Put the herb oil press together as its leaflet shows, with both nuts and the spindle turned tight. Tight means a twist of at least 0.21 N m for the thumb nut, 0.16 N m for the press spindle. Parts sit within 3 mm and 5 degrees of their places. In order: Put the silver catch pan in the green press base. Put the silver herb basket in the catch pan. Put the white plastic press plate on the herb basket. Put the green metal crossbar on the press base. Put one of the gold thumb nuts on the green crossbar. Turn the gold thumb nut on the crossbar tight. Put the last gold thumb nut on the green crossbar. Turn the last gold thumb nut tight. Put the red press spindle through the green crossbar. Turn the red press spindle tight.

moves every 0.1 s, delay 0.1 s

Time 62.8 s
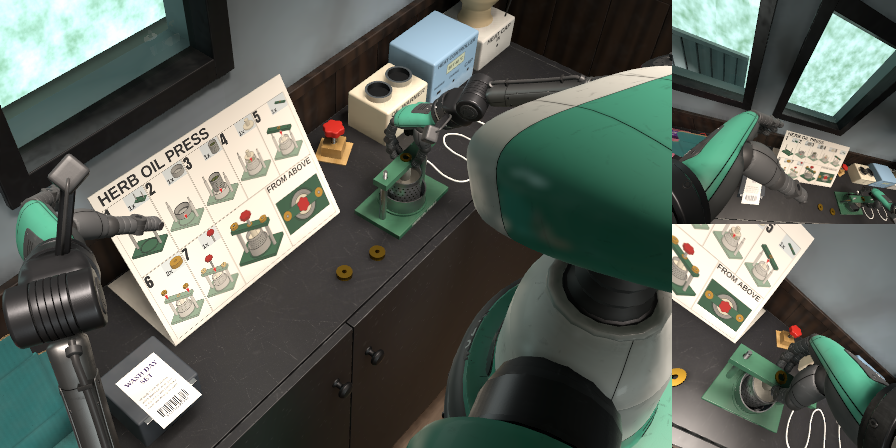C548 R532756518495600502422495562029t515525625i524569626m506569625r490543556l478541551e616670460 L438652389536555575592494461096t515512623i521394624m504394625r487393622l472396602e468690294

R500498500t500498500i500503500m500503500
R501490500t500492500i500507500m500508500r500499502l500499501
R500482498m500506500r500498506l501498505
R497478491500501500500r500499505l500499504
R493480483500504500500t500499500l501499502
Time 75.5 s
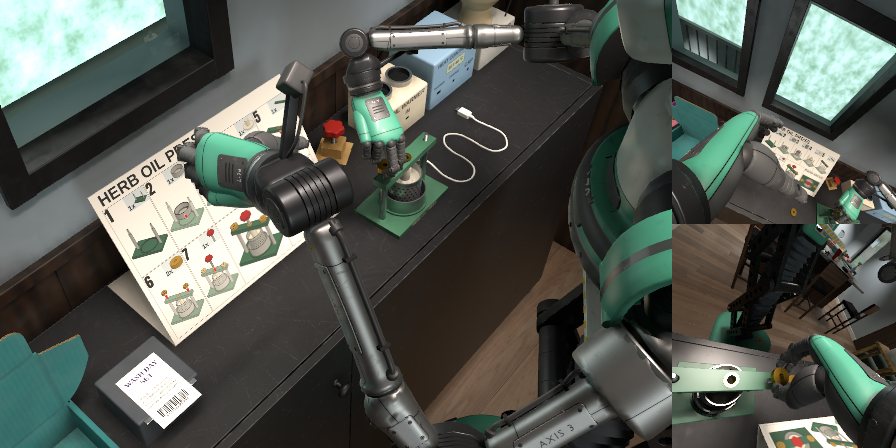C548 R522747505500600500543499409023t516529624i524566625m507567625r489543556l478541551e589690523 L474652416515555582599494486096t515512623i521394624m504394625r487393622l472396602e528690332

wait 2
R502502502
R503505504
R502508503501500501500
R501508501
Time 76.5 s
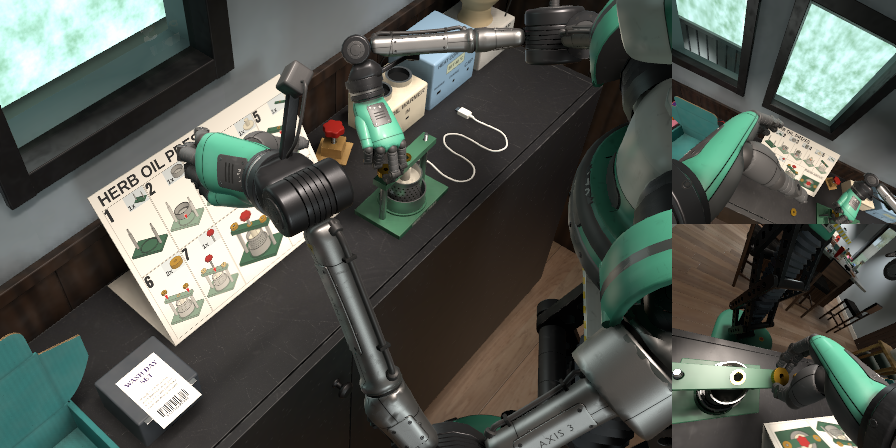C548 R523751506500600500543500410022t515529624i524566625m506566625r489543556l478541551e590691522 L474652416515555582599494486096t515512623i521394624m504394625r487393622l472396602e528690332

hold
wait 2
R500501500500510500500
R500501500499522500500
R501501500499538500500
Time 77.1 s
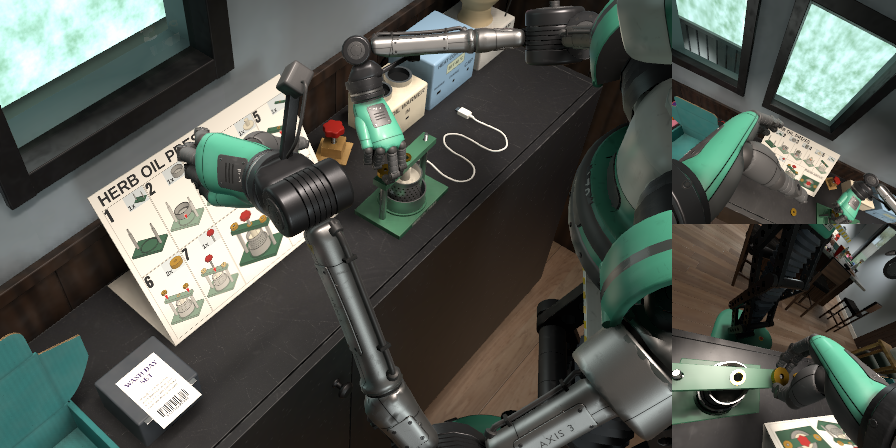C548 R523751506500600501535501406022t515529624i524566625m506566624r489543556l478541551e593691523 L474652416515555582599494486096t515512623i521394624m504394625r487393622l472396602e528690332

R501501501500551500500
R501501501500558500500e551480515
R501501502500559500500
R501501503500556500500
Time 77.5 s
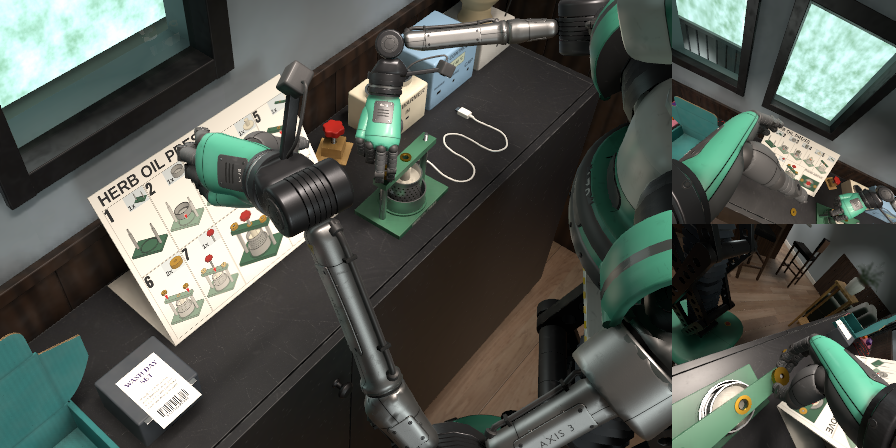C548 R523751506500600501466501406022t515529624i524566625m506567625r489543556l478541551e611684528 L474652416515555582599494486096t515512623i521394624m504394625r487393622l472396602e529690331

R500501503500552500500
R500501503500547501500
R500501502500542501500e514478505
R500501500499538501500e521512492
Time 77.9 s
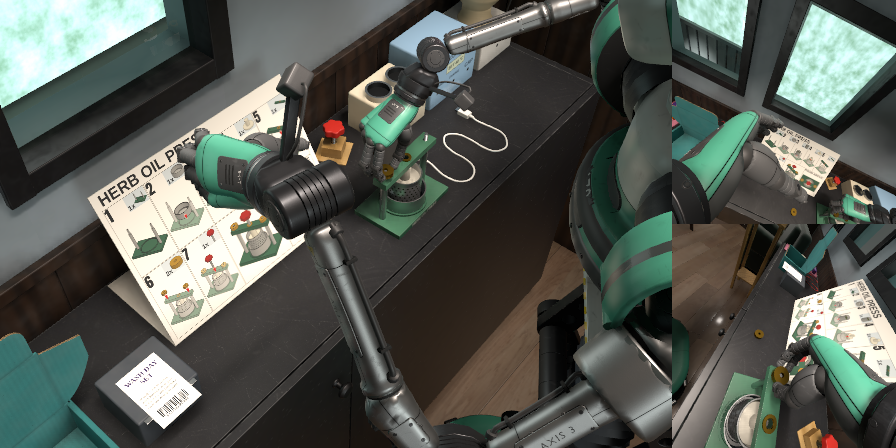C548 R523751506501600501413501450022t516530624i524567625m506568625r489543556l478541551e620671532 L474652415515555582599494486096t515512623i521394624m504394625r487393622l472396602e529690331

R500502501499540500500e528543477
R501502502500546500500
R501502502501552500500
R500502501501556499500
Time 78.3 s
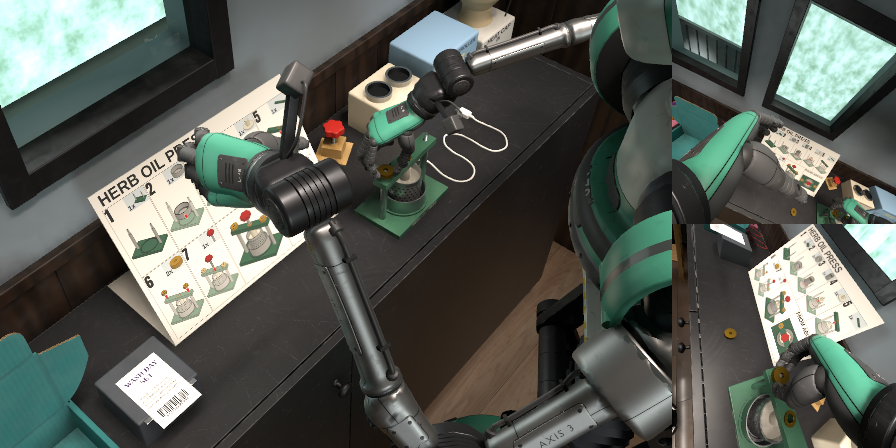C548 R523751505500600499400500506022t516530624i524567625m506567624r489543556l478541551e630691520 L474652416515555582599494486096t515512623i521394624m504394625r487393622l472396602e528690332

R500503501501559499500
R500503501501560499500
R500503501501560499500
R500503501500560499500e454536452
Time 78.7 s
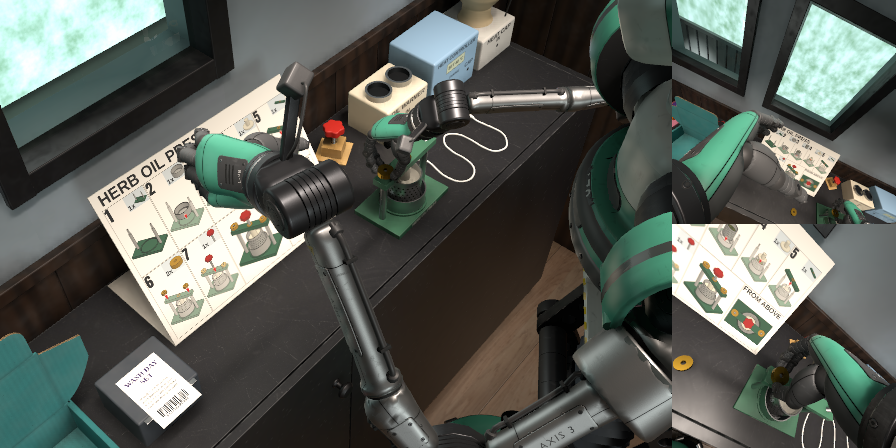C548 R523751505499600499436500577022t516529624i524566625m506566624r489543556l478541551e621714498 L474652415515555582599494486096t515512623i521394624m504394625r487393622l472396602e528690332

R500502500500557499500t500510498i499494499m500496499
R501502500501545498500t500503499i500499500m500499500
R501502500501529498500t500501500i500501500m500501500
R502502500500506499500t500499500i500502500m500502500
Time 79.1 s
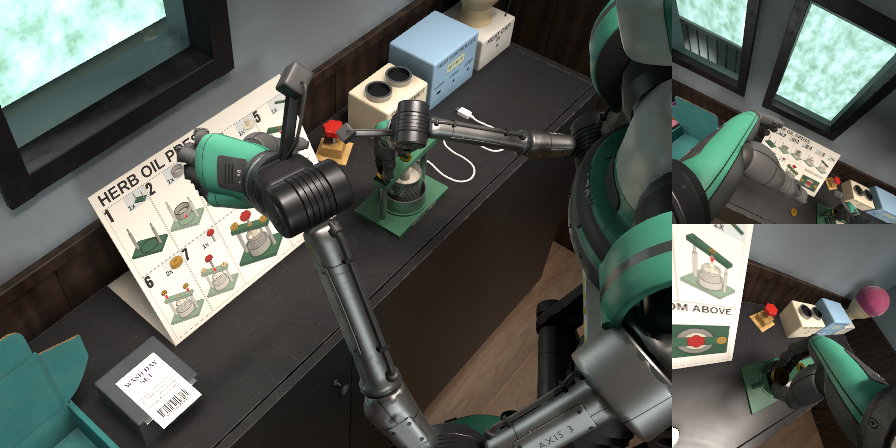C548 R522751506499600500501500600024t515528624i524566625m506567624r489543556l478541551e605721485 L474653416515555582599494486096t515512623i521394624m504394625r487393622l472396602e528690332

R502502501500484500500i500503500m500502500
R502501502500462500500t501498500i500503500m500503500e535487530
R501500502500449500500t500493500i500506500m500506500r500499502l500500501
R501499502500442501500t499492500
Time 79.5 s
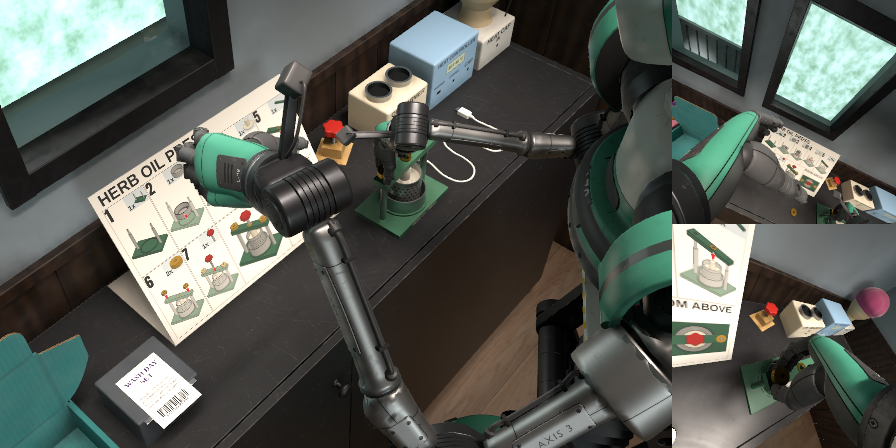C548 R523752506500600500471500596030t516525624i524570625m506570624r489543556l478541551e616717494 L474652416515555582599494486096t515512623i521394624m504394625r487393622l472396602e528690332

R501499501500441501500m500504501r500498506l501498505e542459551
R500499501499441501500r500499504l501499503
R499499501499441501500l501498504
R499498501499444501500r500500502l501499503
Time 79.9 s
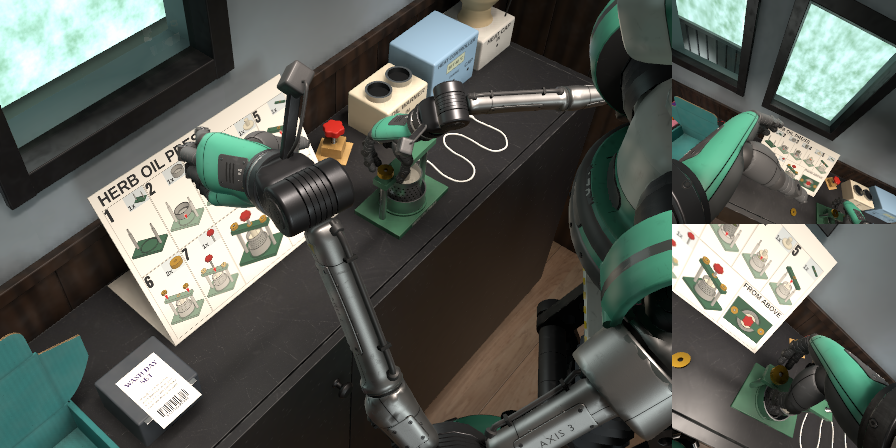C548 R523752506501600500410501544041t515518624i524574625m506575625r490541562l478540555e629698515 L474652416515555582599494486096t515512623i521394624m504394625r487393622l472396602e528690332

R499497500499447501500
R499497501499452501500r500500502l500500502
R498497502499458501500r500500502
R498498503500462501500r500500502l500500501
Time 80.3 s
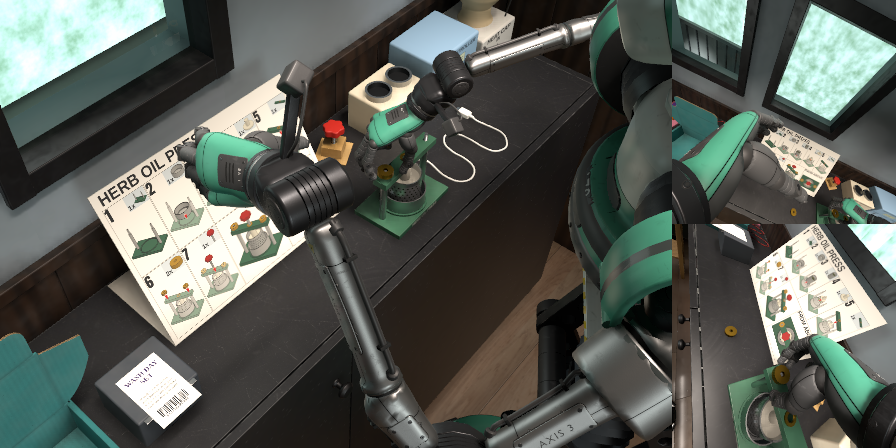C548 R523752506501600501404501473042t515518624i524574625m506575625r490541564l479539558e622674531 L474652416515555582599494486096t515512623i521394624m504394625r487393622l472396602e528690332

R499499503500461501500
R499499500499456501500
R499499498499451500500t500503500i499498500m500497500
R499499498499446500500t500504500m500498500
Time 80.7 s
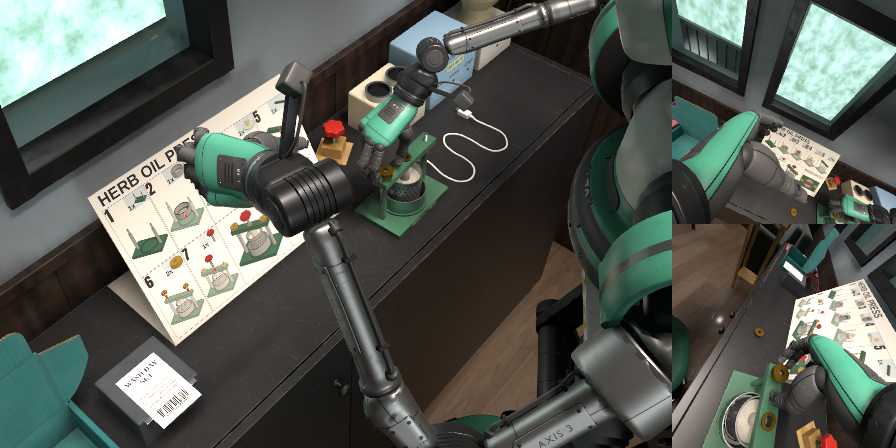C548 R523752507500600501434500425042t515518624i524574625m506575625r490541565l478539559e614681530 L474652416515555582599494486096t515512623i521394624m504394625r487393622l472396602e528690332

R499499498499443500500t500501500i500499500m500499500
R499499498500441500500t500504500i500495500m500495500
R499499499500444500500t500504500
R499499500501457500500i500495500m500495500
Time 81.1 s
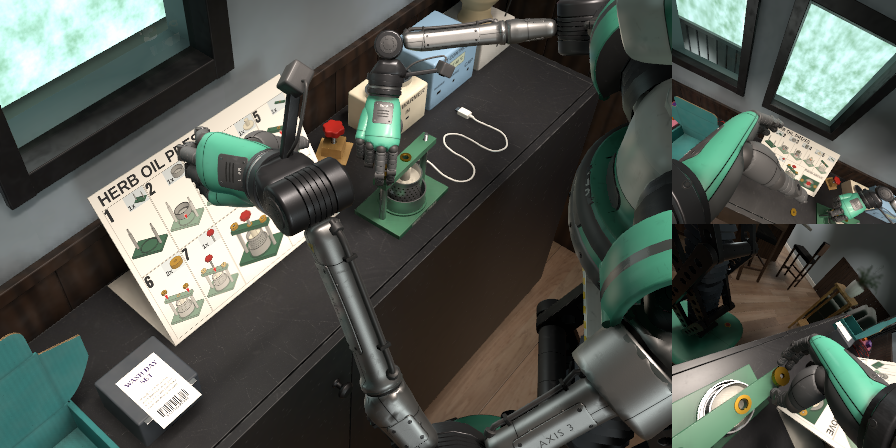C548 R523752506499600499508500400033t515522624i524570625m506570625r490541565l478539559e596690524 L474652416515556582599494486096t515512623i521394624m504394625r487393622l472396602e528690332

R500500500501474500500t500504500i500496500m500496500
R501500501501497499500t500504500i500497500
R501500502501519499500t500504500i500499500
R502501502500540500500t500504499i500497499m500498499
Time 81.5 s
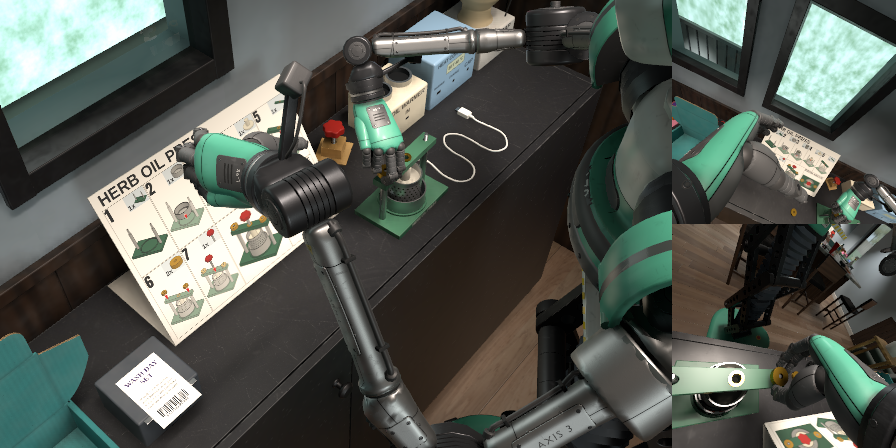C548 R522752506500600500533500406026t515526624i524567626m506566626r490541565l478539559e593691523 L474652416515555582599494486096t515512623i521394624m504394625r487393622l472396602e528690332

R502501502500553500500t502509497i499494498m500495497r500500497l501501498
R501500502500559500500t502514496i499492498m500492497e551478516
R500499502500559500500t502512497r500500497l501500497
R500499503501555500500t502512497i499492498m500491497r500500497l501500498
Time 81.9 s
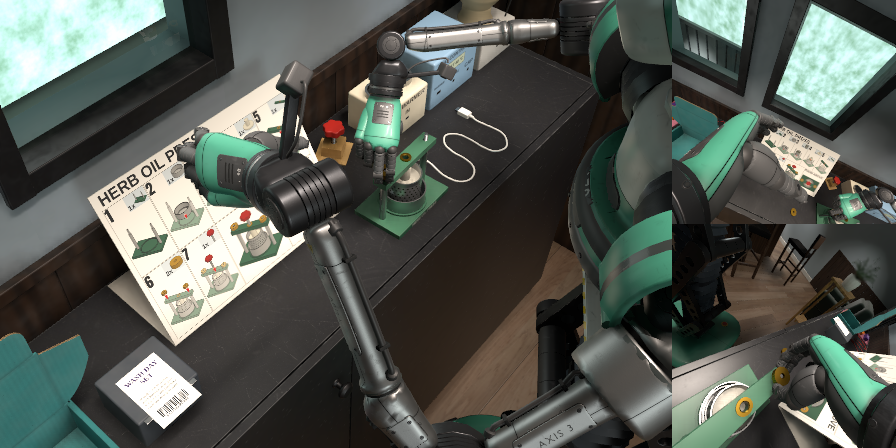C548 R523752506500600500462500407022t515529623i524566625m506566625r490541563l479540557e611684529 L474652416515555582599494486096t515512623i521394624m504394625r487393622l472396602e528690332

R500499503501551500500i498491498l500500498
R500499503501546501500r500500497l500500498e517464510
R500499501500541501500i498490497l500500498e516484502
R501500500499538501500r500501497l500501498e522516489
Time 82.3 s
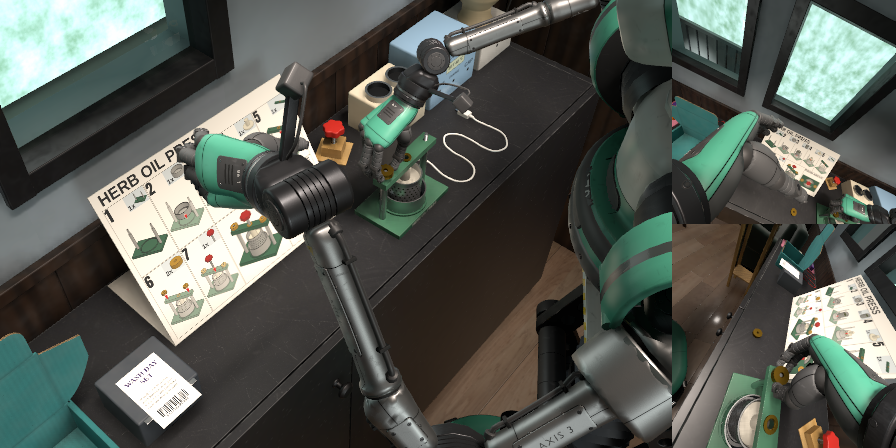C548 R523752506501600500412501452022t517529624i524567626m506566625r490540560l479539554e620672532 L474652415515555582599493486096t515512623i521394624m504394625r487393622l472396602e528690331

R501500501500541501500e528544475
R502500501501547500500r500501498l500501498
R501500501501552500500
R501501501501556500500
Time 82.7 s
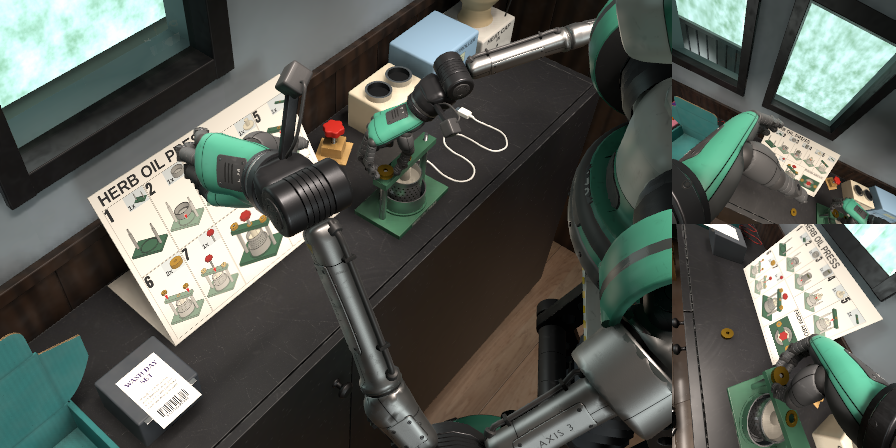C548 R523752506500600499401500511022t516529624i524566625m506565625r490541557l478541552e629693519 L474653416515555582599494486096t515512623i521394624m504394625r487393622l472396602e528690332

R501501500501558499500t499512497m500493498r500501499l500501499
R500501500500559499500
R500501500500559499500e460542452
R501501500501559499500
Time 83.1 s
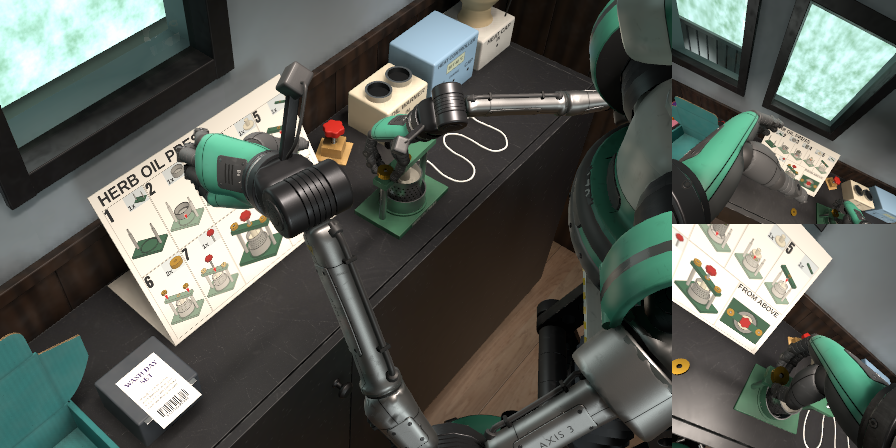C548 R523752506499600499440500580022t516528624i524565625m506565625r490542556l478542551e620715497 L474652416515555582599494486096t515512623i521394624m504394625r487393622l472396602e528690332

R501500499501553498500t500508498i499496499m500496499
R501500499501541498500t500502500i500499500m500499500
R501500499500526499500t500499500i500501500m500501500
R501501500500513499500t500499500i500502500m500501500
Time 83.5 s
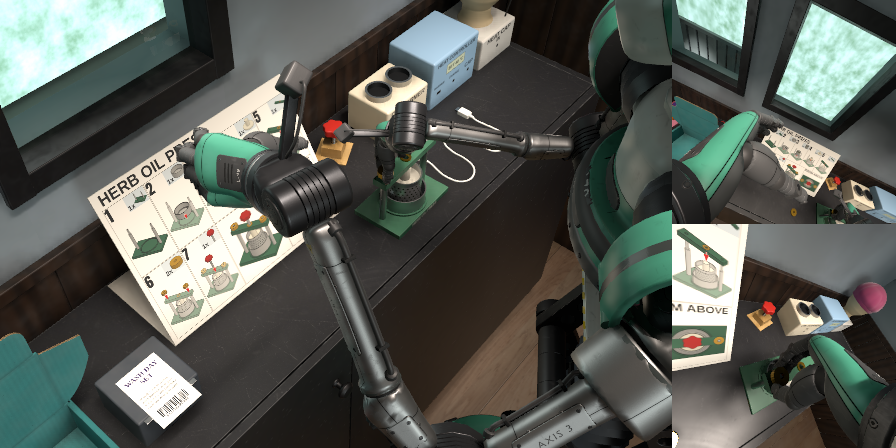C548 R523752506500600500504500600024t516527624i524566625m506565625r490542556l478542551e605721484 L474653416515555582599493486096t515512623i521394624m504394625r487393622l472396602e528690332

R501501500t500498500i500502500m500502500
Rt500498500i500502500m500503500
Rt500493500i500507500m500508500r500499502l500499502
Ri499507500r500499504l500499503
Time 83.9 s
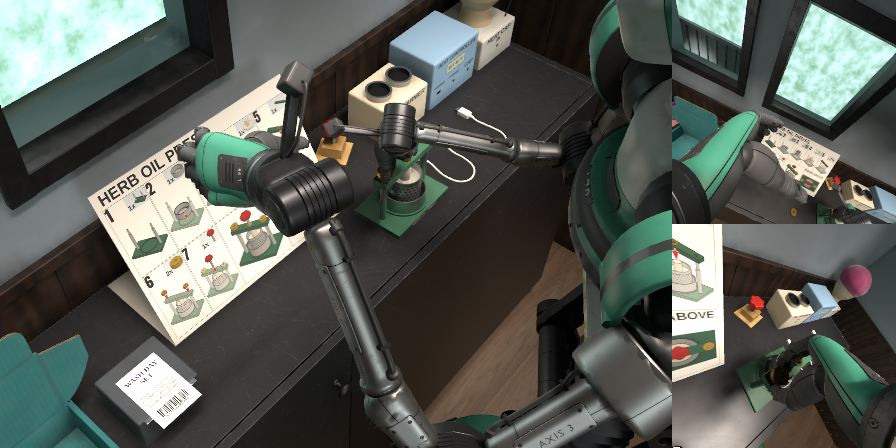C548 R523752506500600500511500599029t515525624i524569625m506569625r490542556l478542551e604722483 L474652416515555582599494486096t515512623i521394624m504394625r487393622l472396602e528690332

Ri499505500m500505500l501498506
Rr500499506l501499504
R500499500500498500500l500500503
R500499500500490500500r500499505l500500502
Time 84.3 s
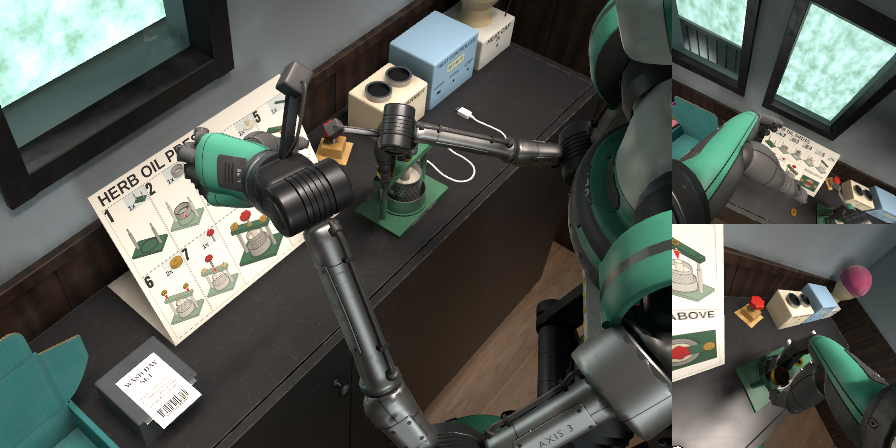C548 R523752506500600500511500599041t515519624i524575625m506575625r490541562l478540557e604722483 L474652416515555582599494486096t515512623i521394624m504394625r487393622l472396602e528690332

R500499501500479501500r500500502e520494517
R500499502500463501500r500500502
R500499502500450501500l501500501
R501499501500443500500e546470547
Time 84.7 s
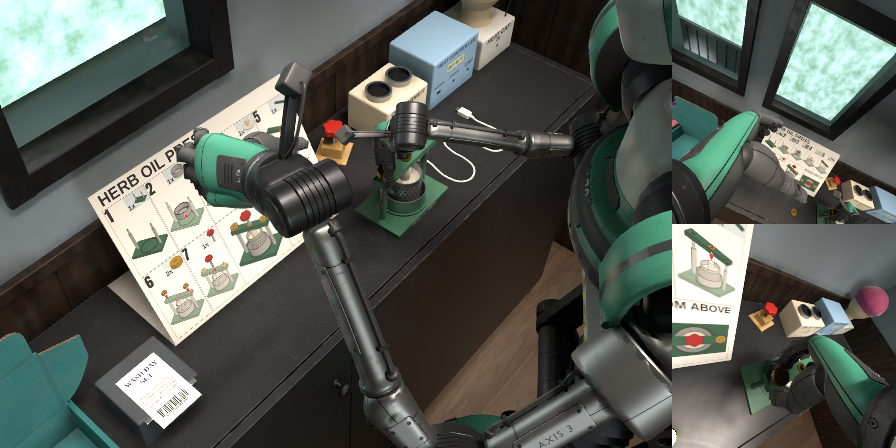C548 R522752506500600500473500596042t515519624i523575625m506575625r490540566l478540558e616717493 L474652416515555582599493486096t515512623i521394624m504394625r487393622l472396602e528690332

R501498501500441501500
R500498501499441501500l500499501
R499498501499441501500
R498498501499444501500e505437553
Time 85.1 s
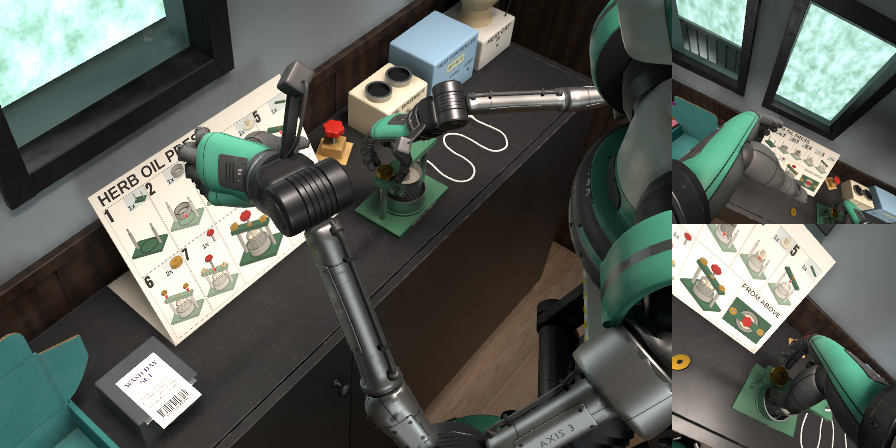C548 R523752506501600500411501545042t515519624i523575625m506575625r490540566l479539559e629699514 L474652416515555582599494486096t515512623i521394624m504394625r487393622l472396602e528690332

R498498501499447501500
R498497502499452501500
R498497502499457501500
R498498503500461501500
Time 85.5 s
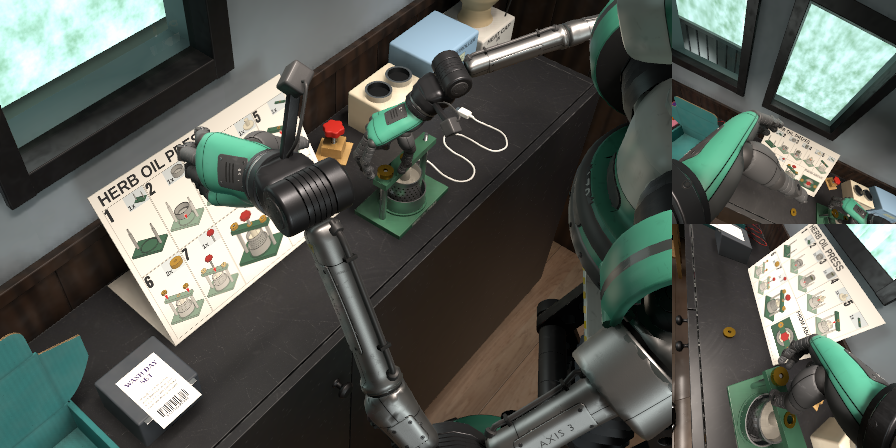C548 R523752506501600500403501474042t515519624i523575625m506575625r490540566l479539560e622674531 L474652416515555582599494486096t515512623i521394624m504394625r487393622l472396602e528690332

R499498503500460501500
R500499501499456501500
R499499499499451501500t500503500i500497500m500497500
R499499498499446500500t500504500i500498500r500500499l500500499
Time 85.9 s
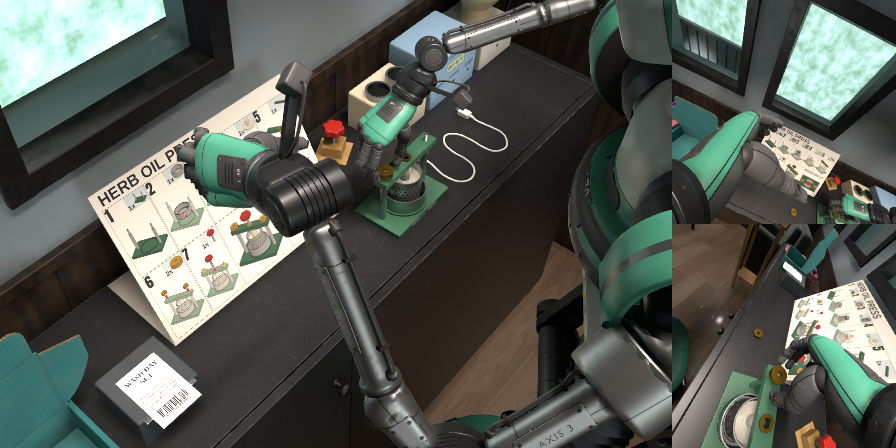C548 R523751507500600501434500425041t515519624i523575625m506575625r490540566l479539560e614681530 L474652416515555582599494486096t515512623i521394624m504394625r487393622l472396602e528690332

R498499498500442500500t499500500i500499500m500499500l500501500
R498499499500441500500t499504500i500495500m500495500
R499499499500445500500m500495500
R500499500501457499500t500504500i500495500m500495500
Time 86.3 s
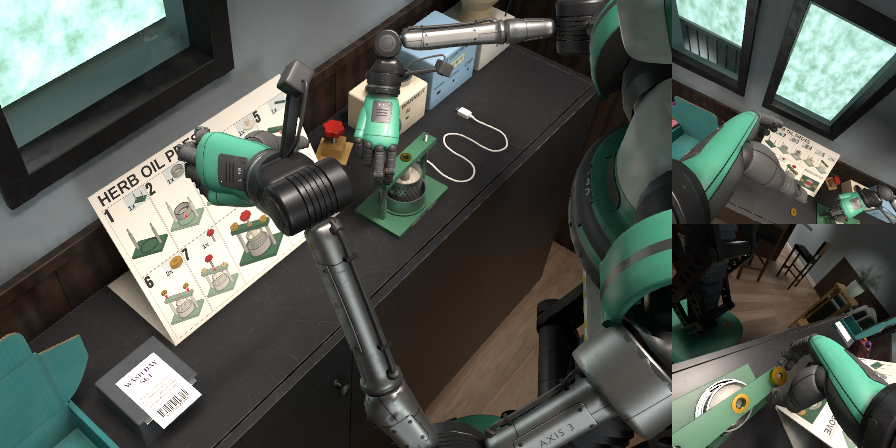C548 R522751506499600499508499400033t515523624i523571625m506570626r490540566l478540560e595690524 L474652416515556582599494486096t515512623i521394624m504394625r487393622l472396602e528690332

R500499500501474499500t500504500i500495500m500496500l500499500
R501500501501497499500t500504500i500499500
R501501501501519500500t500503499i500498499m500498499
R501501502500540500500t501507498i499495498m500497498r500500498l501501498
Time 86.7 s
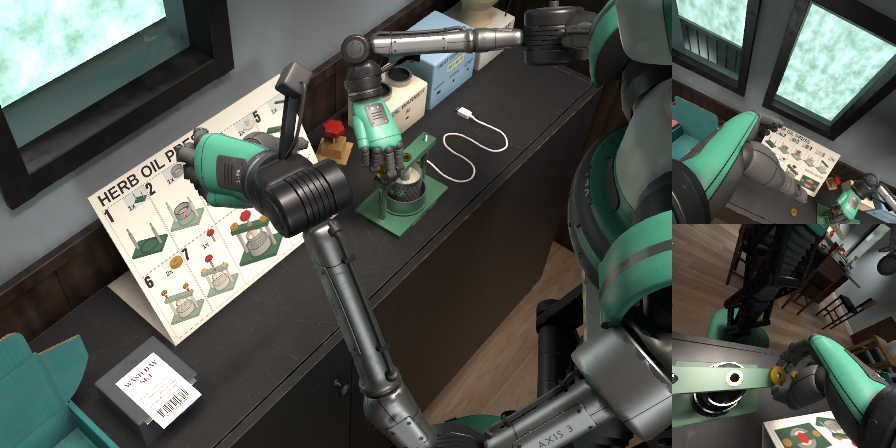C548 R522751506500600500533500405025t515527624i524568626m506566626r490540566l478539560e592691523 L474652415515555582599494486096t515512623i521394624m504394625r487393622l472396602e528690331

R501500502500553500500t502513496i499493498m500494497r500500497
R501500502500559500500r500500497l501501497e552479516
R501499502500559500500t503512497i499492498m500494498r500500497
R501499502500555500500r500500497l500500498
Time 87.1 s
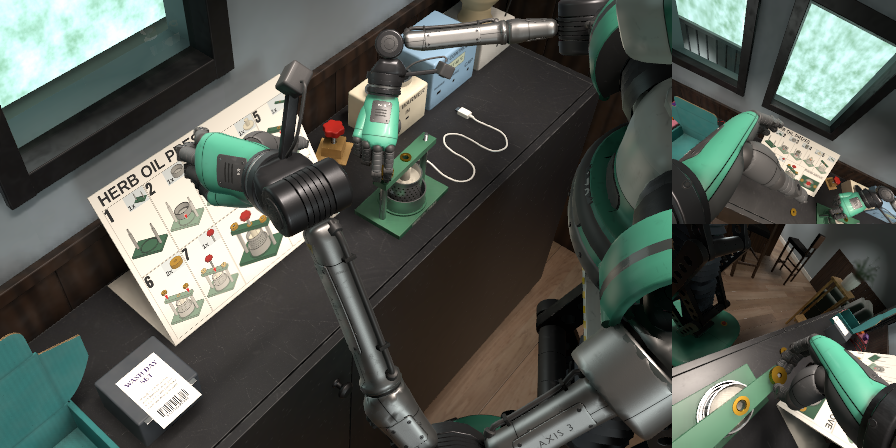C548 R522751506500600500462500408022t514529623i524567625m506564624r490540563l479540557e611684529 L474652416515555582599494486096t515512623i521394624m504394625r487393622l472396602e528690332

R501499502500550500500i499491498r500500497l500500498
R500499501500546501500r500500497l500500498e518465510
R500499499500542501500e517487501
R500500498500540501500r500501498l500501498e524519488
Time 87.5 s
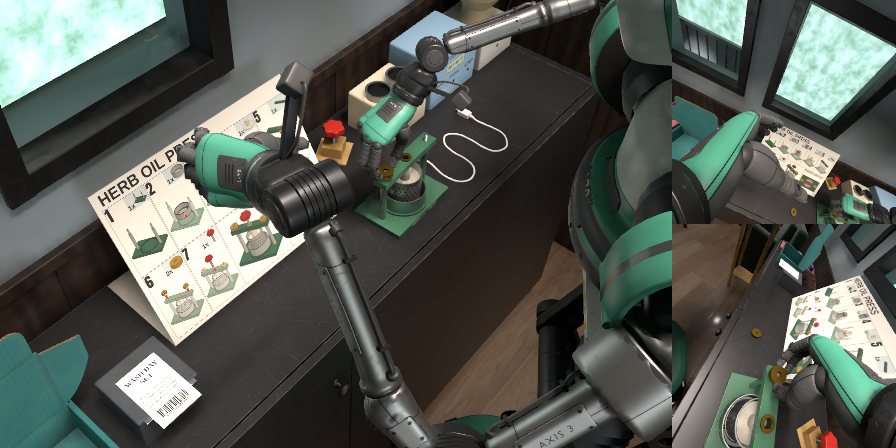C548 R522751506501600500412501453021t515529624i524567625m506563624r490540559l479540554e620673532 L474652416515555582599494486096t515512623i521394624m504394625r487393622l472396602e528690332

R501500498500543500500e528547473
R501500499500549500500
R500500499500554500500t504513496i499493498m500497499r499501499l500501498
R499501498501558500500
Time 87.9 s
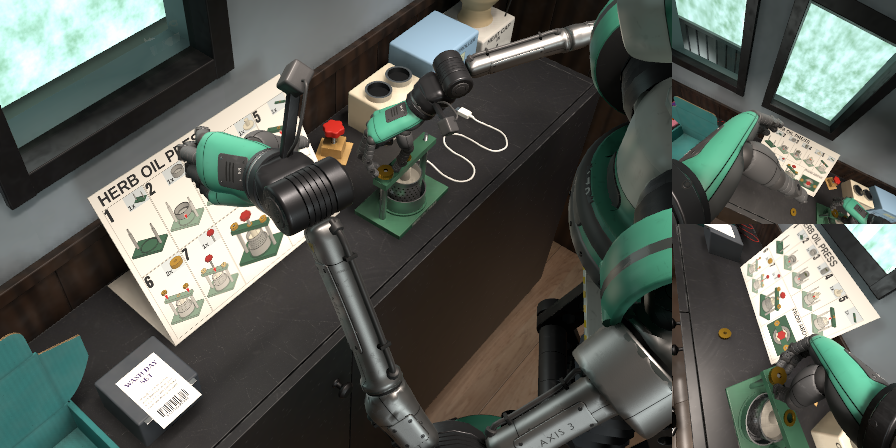C548 R523751506501600499401501514021t514528624i524566625m506563624r491541558l478541553e629694518 L474652416515556582599494486096t515512623i521394624m504394625r487393622l472396602e528690332

R499501498501559500500
R498500498501560500500t504514497r500501499
R497501498500559499500e457542451
R497501498500559499500
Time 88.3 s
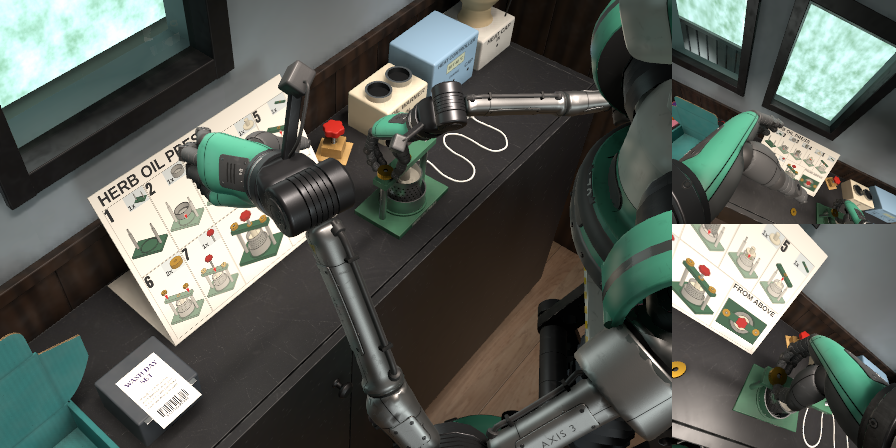C548 R523751506499600499444500583022t513528624i524565625m506563624r490542556l478542551e619715497 L475652416515556582599494486096t515512623i521394624m504394625r487393622l472396602e528690332

R497500498501552499500t503508499i499497500m500499500
R496500498501539499500t501500500i500501500m500501500
Rt501499500i500501500
R497501499500496499500t502499500i500502500m500501500
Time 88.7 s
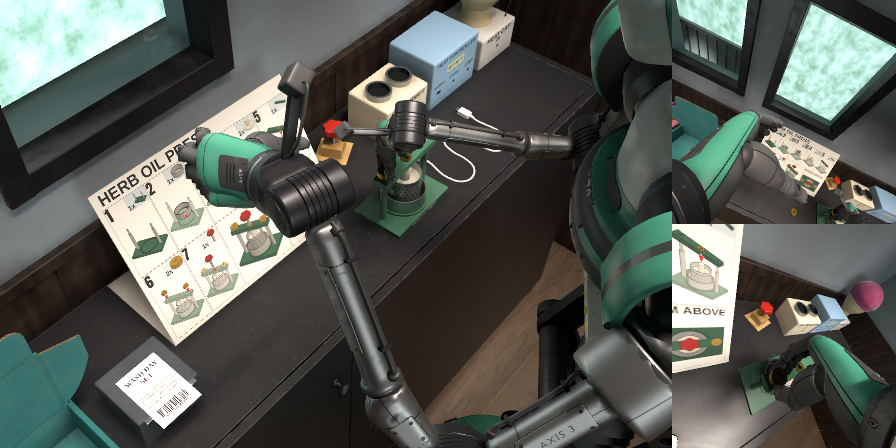C548 R522751506499600500505500600024t511526624i524566625m506564624r490542556l478542551e605721485 L474652416515555582599494486096t515512623i521394624m504394625r487393622l472396602e528690332

R499500500500474499500t502499500i500503500m500501500e521492521
R500500500500456500500t501498500i500504500m500502500
R501500501499445500500t502494500i500506500m500508500r500499504l500499503
R501500501499441500500t502493500i500505501m500509501e546465548
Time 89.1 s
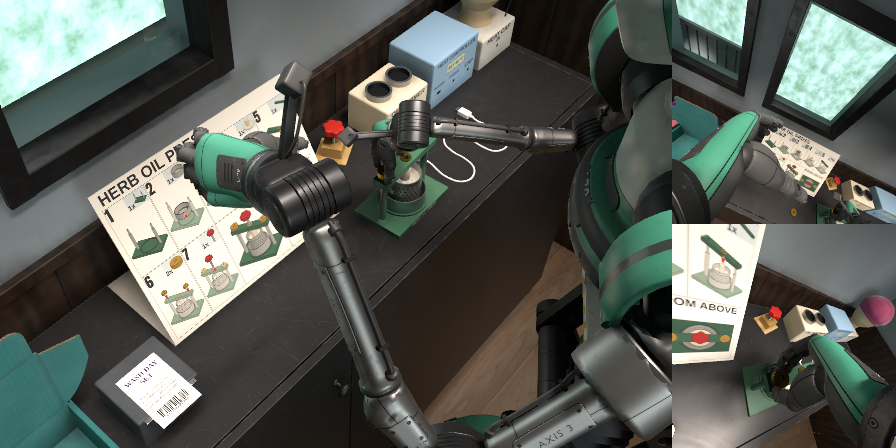C548 R522751506500600500464500593030t513523624i524570625m506567624r490542556l478542551e617715496 L474652416515555582599493486096t515512623i521394624m504394625r487393622l472396602e528690332

R501499501500440501500t501496500i500504501r500497504l501498506
R500498500500440501500i500502500r500499505l500499503
R500498500499442501500l500500503
R499498501499445501500r500501503l500500502
